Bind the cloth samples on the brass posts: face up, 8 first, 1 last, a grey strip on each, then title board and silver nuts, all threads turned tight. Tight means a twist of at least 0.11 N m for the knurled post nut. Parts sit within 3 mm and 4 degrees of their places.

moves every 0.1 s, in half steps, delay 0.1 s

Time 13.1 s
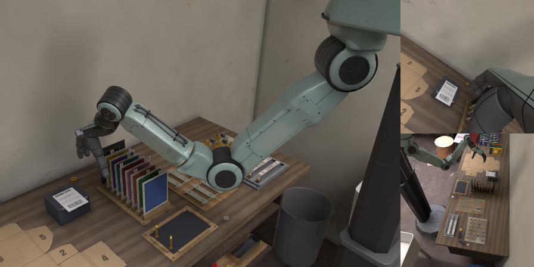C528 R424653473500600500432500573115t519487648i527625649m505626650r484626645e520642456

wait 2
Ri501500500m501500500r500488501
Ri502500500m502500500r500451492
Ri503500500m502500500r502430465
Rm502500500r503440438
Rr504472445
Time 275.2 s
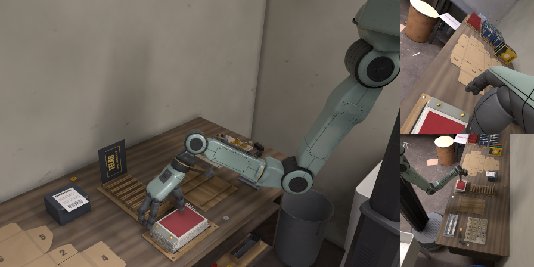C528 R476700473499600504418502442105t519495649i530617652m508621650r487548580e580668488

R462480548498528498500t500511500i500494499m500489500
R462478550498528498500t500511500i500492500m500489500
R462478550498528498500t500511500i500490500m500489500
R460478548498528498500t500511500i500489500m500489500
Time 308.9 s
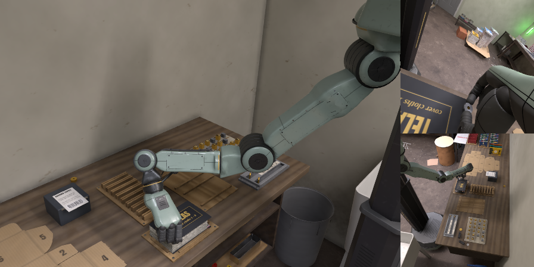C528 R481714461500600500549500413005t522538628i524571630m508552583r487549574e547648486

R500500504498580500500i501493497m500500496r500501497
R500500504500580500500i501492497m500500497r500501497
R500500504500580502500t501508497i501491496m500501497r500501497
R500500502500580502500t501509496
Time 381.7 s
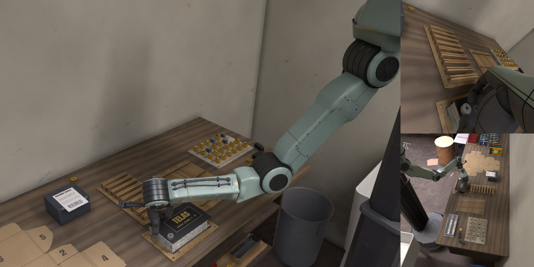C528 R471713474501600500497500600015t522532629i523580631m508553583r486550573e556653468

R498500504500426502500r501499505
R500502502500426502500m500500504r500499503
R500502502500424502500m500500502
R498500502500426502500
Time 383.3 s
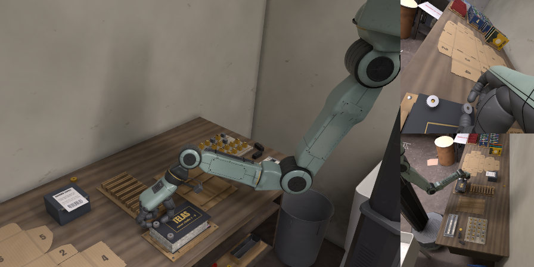C528 R469713474499600500412500452015t522533629i523580631m508552590r487549580e580668488

R498500498498432498500
R498500498498428498500
R498500500500426500500
R500498498500426500500
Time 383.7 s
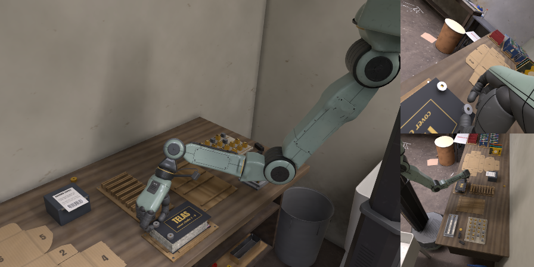C528 R469713473499600500449500414015t522533629i523580631m508552590r487549580e567662492

R500498498500426498500
R500498498500428498500
R500498498500434498500
R502500498500440498500
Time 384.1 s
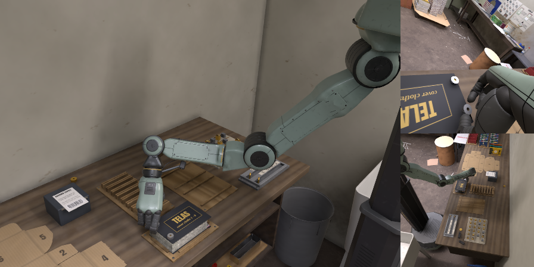C528 R469713473499600500502500400015t522533629i523580631m508552590r487549580e550650494

R502502498500448498500
R500504498500460500500
R500504500500478500500
hold
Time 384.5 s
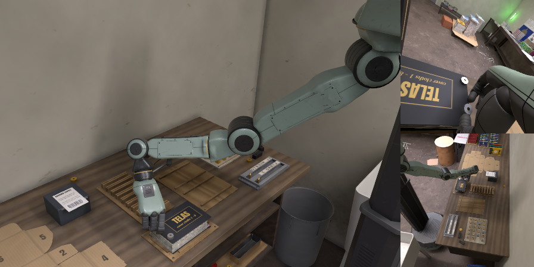C528 R469714473500600500535500406015t522533629i523580631m508552590r487549580e537636493

R502500500
R502498500500500500500
hold
Rt500501500i500498500
Rt500505500i500495500
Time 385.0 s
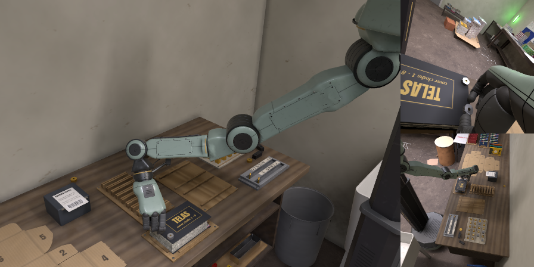C528 R469714473500600500538500407015t522533629i523580631m508552590r487549580e535634493

hold
R500500500i500495500
Rt501497500i501495500
Ri501495500
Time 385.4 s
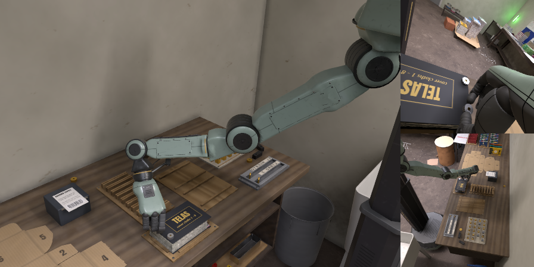C528 R469714473500600500538500407009t522536629i523576631m508552590r487549580e535634493

Ri501495500
Ri501495500
Rt500502499i500499499
Rt500505498i500497497m500500498r500500498
Rt500509497i501493496m500500496r500500496
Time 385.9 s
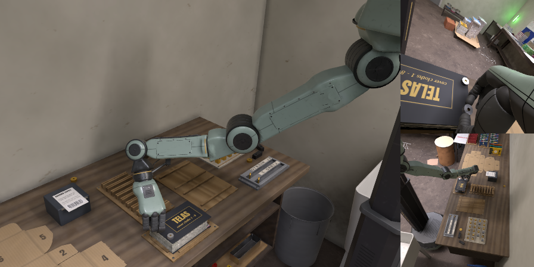C528 R469714472500600500538500407009t523534629i525570631m508552590r487549580e535634493

Rt500508497i501493496
R500498502500502500500t501508497i502491496m500500496r500500496
R500500502500518500500i502490496m500500496r500500497
R500498502500536500500t501508497m500500496r500500497
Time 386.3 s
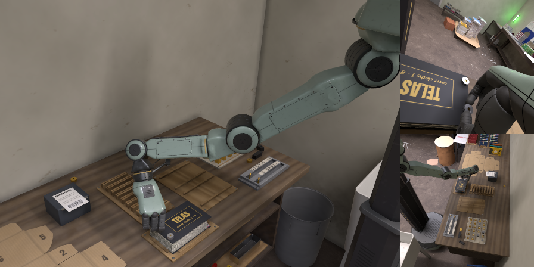C528 R469714473500600500537500407005t523537628i524570630m508552585r487549576e535635493

R500498502500544500500t500509497i501490495m500500496r500500497
R500500502500552500500m500500496r500501497
R500500502500562500500t501509496i502489494m500500496r500501497
R500500504500568502500m500500497r500501497
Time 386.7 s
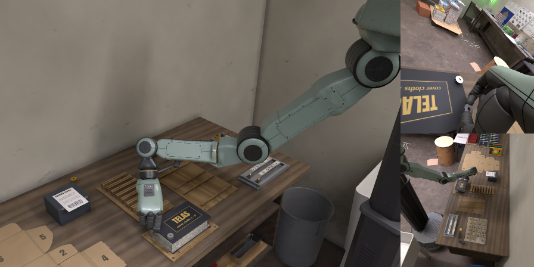C528 R469714473500600500506500400004t522537628i524569631m508553580r487549572e546647494

R500500504500572502500m500501497r500501497
R502500504500576500500
R502500504500576500500
R502500504500572502500r500501499
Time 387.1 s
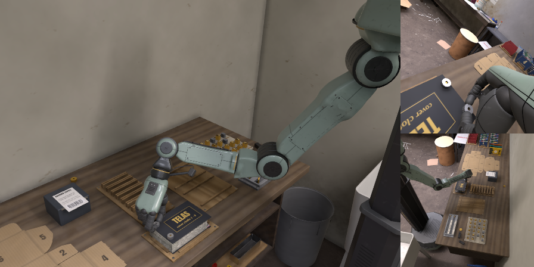C528 R469714473501600500453500412005t522538628i525569631m508553576r487550568e563660493

R502500502500570502500
R502500502500568500500
R504500502502564500500
R504500502502562500500
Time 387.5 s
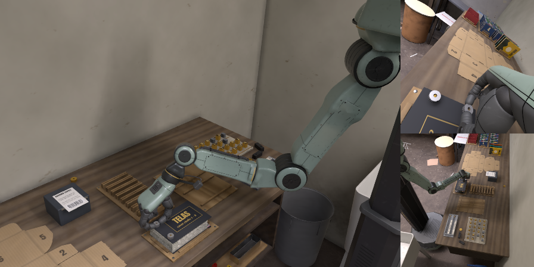C528 R469714474501600499414500449005t522538628i525569631m508554576r487551567e577667489

R504500502502562500500
R504500502502560502500
R504500502502560502500
R504500502502560500500
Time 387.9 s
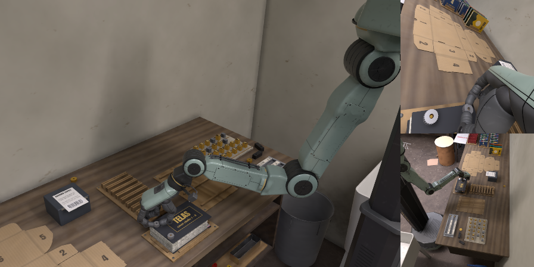C528 R469714474500600499400500493005t522538628i525570631m508554576r487551567e584669485

R506500501502560498500
R506500501500562498500
R504500500502566500500t502509497
R504500500502568500500
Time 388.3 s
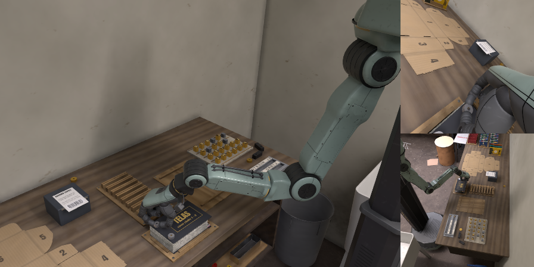C528 R470714474500600499408500539005t522538628i525569631m508554576r487551567e584669481

R504500500502570498500
R504500498500572498500
R504500498500574500500
R504500498500576500500
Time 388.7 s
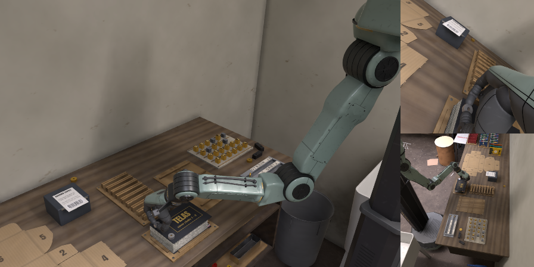C528 R470714474500600499440500580005t523538628i525569631m508554576r487551567e575665475

R502498496500578498500
R502498496500576498500
R502498496500572498500
R502498496500568498500
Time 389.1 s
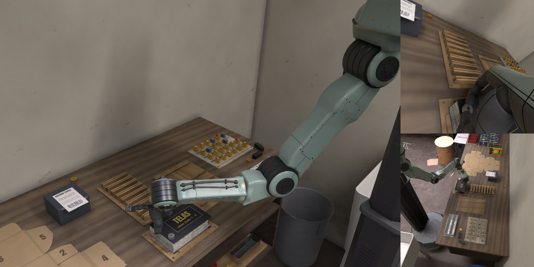C528 R471714474499600500495500600005t523538628i525569631m508554576r487551567e559655469

R500498496500550500500
R500498498500522500500
hold
hold
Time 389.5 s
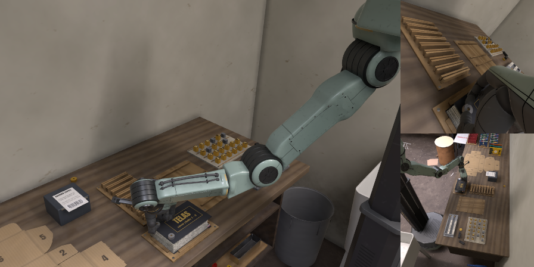C528 R471714474500600500531500595005t523538628i525569631m508554576r487551567e548645466

Rt502507497i501493496
R500498498500496500500t500502499i500498499
R500498498500494500500t500499500i500501500
R500496500500492500500
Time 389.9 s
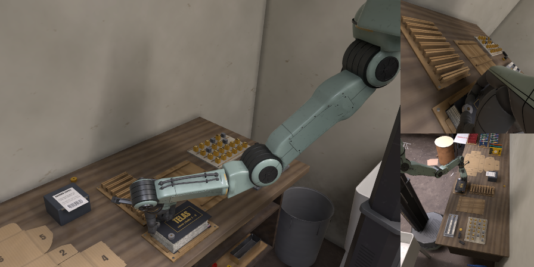C528 R471714474500600500530500595005t523537628i525570631m508554576r487551567e548645466

R500494500t500499500
R500494500500490502500t500499500i500500499
R500496500500468502500t500496500i500503499
R500500502500442500500t500493500i499509499m500499505r500499504
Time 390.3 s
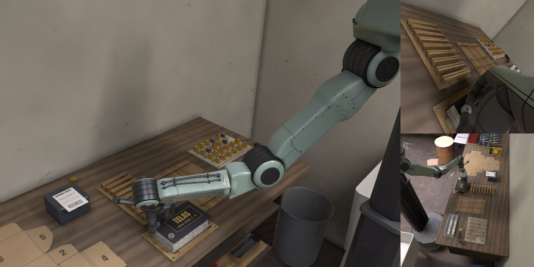C528 R471713474500600500525500597007t523536629i525572631m508554576r487551567e549647467

R500500502500428500500t499495500i498511499m500500507r500499506
R500500502500424500500t499499500i498506500m500500507r500499506
R500500504500422502500t499502500i499501500m500500507r500499507
R498502504500420502500m500500506r500499506
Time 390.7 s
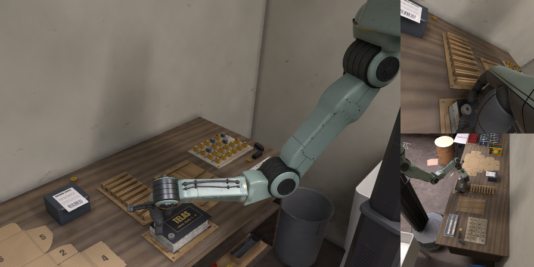C528 R471713474501600500475500597018t522530629i523582630m508553582r487550573e564659470

R498502502500422502500m500499505r500499505
R498500502500426502500i500499500m500500503
R498500502500428502500
R498500502498432502500
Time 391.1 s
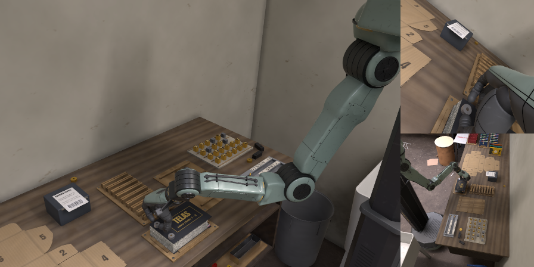C528 R470713474501600500426500567015t522532629i523581630m508552589r487549579e578667477

R498500502498436502500
R498500500498438500500
R498502500498440500500
R496500500498440502500
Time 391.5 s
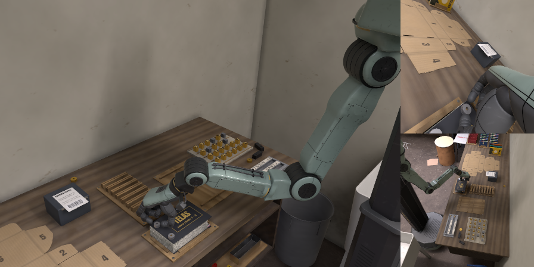C528 R470713474501600500403500523015t522532629i523580630m508553589r487549579e584669482

R496500500498438502500
R498500500498438500500
R498500502500438500500
R498500500500438500500
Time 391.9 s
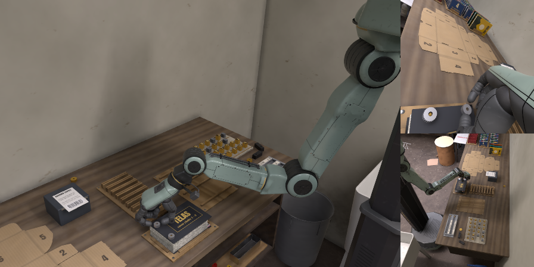C528 R469713474500600500402500482015t522532629i523580630m508553589r487549579e582669486

R498500498498436498500
R498500498498432498500
R498500500498428500500
R498500500498424500500
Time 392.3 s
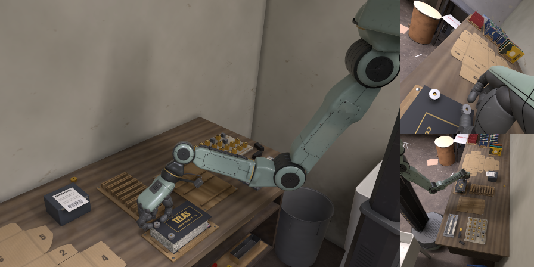C528 R469713474500600501426500433015t522532629i523580630m508553589r487549579e573665490

R498498498500422498500
R500498498500422498500
R500498498500426498500
R500498498500432498500
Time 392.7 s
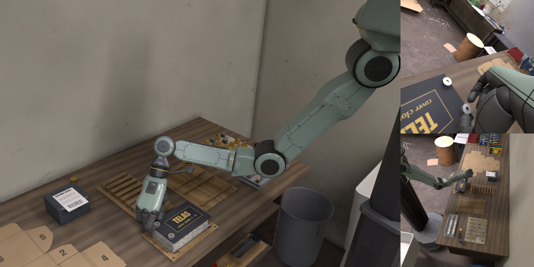C528 R469713473499600501469500405015t522532629i523580630m508553589r487549579e557655494

R500498498500438498500
R502500498500444498500
R502504498500454500500
R502506498500466500500
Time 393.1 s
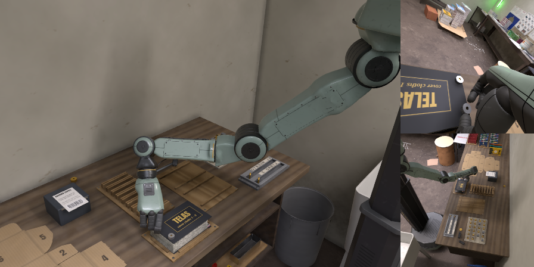C528 R469713473500600500523500403015t522532629i523580630m508553589r487549579e541641494

hold
hold
R500500500500500500500
hold
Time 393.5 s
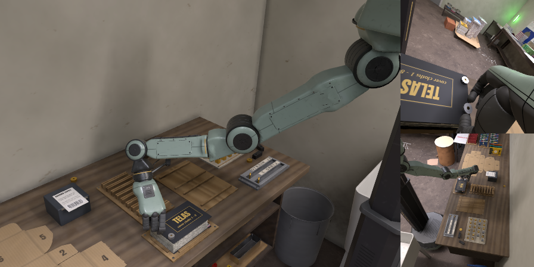C528 R469714473500600500538500407015t522532629i523580630m508553589r487549579e535635493

hold
Rt500502500i500497500
Rt500504500i500495500
Rt500504500
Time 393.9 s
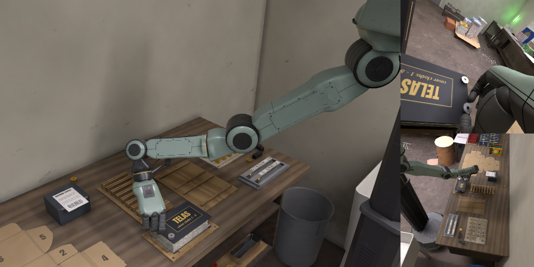C528 R469714472500600500538500408014t522533629i523579630m508553589r487549579e535634493

Rt500504500i500495500
Ri500495500
Rt500502500i500495500
Rt500497500i500498500
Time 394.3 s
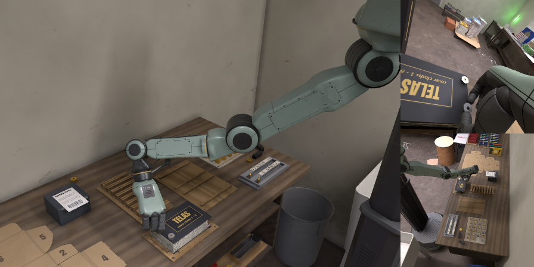C528 R469714473500600500538500408007t522537629i524573631m508553589r487549579e535634493

Rt501501498i501497498m500500499
Rt501505497i501494496m500500496r500500497
R500500502t501508497i502492496
R500498502500508500500i501493497m500500496r500500496
R500498502500526500500t501507498i502492497m500500496r500500497
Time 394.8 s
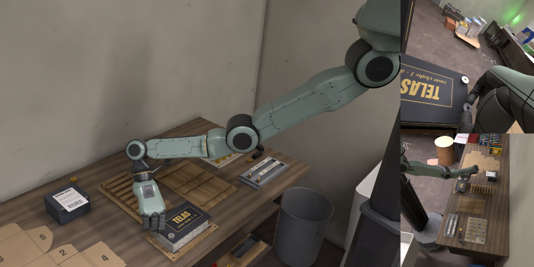C528 R469714472500600500538500408005t522538627i524571630m508553586r487549577e535634493

R502498502500540500500t501508497i501491496m500500496r500500497
R502500504500548500500t501509497m500500496r500500497
R500500504500556500500i501490495m500500496r500501497
R500500504500564500500r500501497
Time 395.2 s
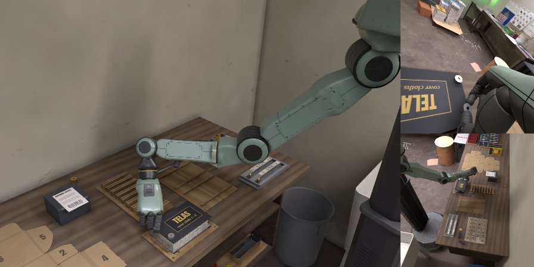C528 R469714473500600500512500401005t522538628i524571630m508553581r487549573e544645494

R502500504500570500500m500500497r500501497
R502500504500574502500
R502502502500576502500t501509496m500501498r500501497
R502502502500576502500
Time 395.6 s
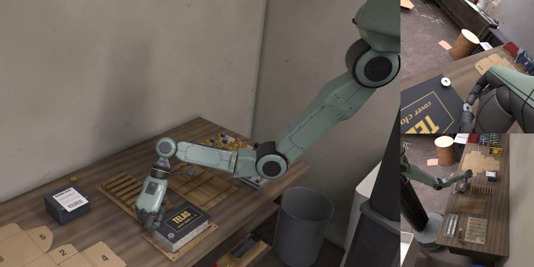C528 R469714474500600500455500411004t522538628i524571631m508553577r487550569e561658493

R504500502500572500500
R504500502500570500500
R502502502500568502500
R502500502502564502500
